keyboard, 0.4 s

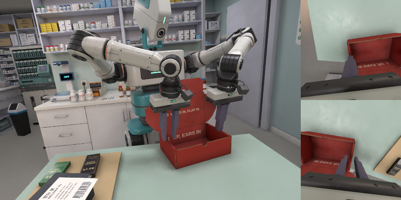R 43 280 558, -7 98 19, -95 -1 -31, 28. L 254 293 622, -6 98 19, -95 0 -31, 0. Base. Camera 1242, -2 24 97, 100 9 0

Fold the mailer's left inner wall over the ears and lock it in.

R> a1 f10 s1 x28
